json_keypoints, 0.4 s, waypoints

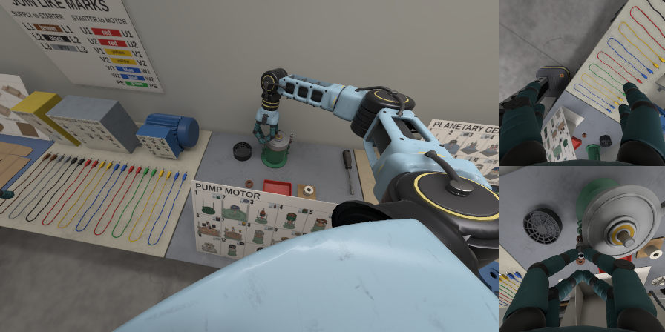R 510 -287 162, -16 18 -97, -75 -66 0, 4, tips 18 -11 130, 19 9 130, -19 6 130, -19 -4 130. L 398 383 354, 0 0 -100, 100 0 0, 112, tips 19 66 131, 19 -66 131, -19 -66 131, -19 66 131. Base. Head -26 57. Camera 116 -30 685, 48 -24 -84, -43 -90 0
{"right": {"points": [529.7, -307.8, 278.1, 519.1, -278.8, 161.5, 501.4, -294.4, 161.6], "thumb": [18.2, -10.8, 129.7], "index": [18.6, 9.0, 130.4], "middle": [-18.6, 5.9, 130.1], "ring": [-18.6, -3.9, 130.5]}, "left": {"points": [398.7, 382.8, 474.0, 464.2, 383.0, 353.8, 332.5, 382.9, 354.2], "thumb": [18.6, 66.1, 131.0], "index": [18.6, -66.1, 131.0], "middle": [-18.6, -66.1, 131.0], "ring": [-18.6, 66.1, 131.0]}, "base": [0.0, 0.0, 0.000], "head": [-0.450, 1.000]}

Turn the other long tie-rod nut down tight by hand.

{"right": {"points": [519.4, -310.8, 278.7, 535.7, -285.5, 162.1, 516.3, -280.6, 162.2], "thumb": [18.4, 7.2, 120.3], "index": [18.6, -20.2, 112.5], "middle": [-18.6, -21.4, 111.6], "ring": [-18.6, 24.1, 110.9]}, "left": {"points": [399.1, 383.0, 473.7, 464.7, 383.1, 353.5, 333.0, 383.0, 353.9]}, "head": [-0.447, 1.000]}
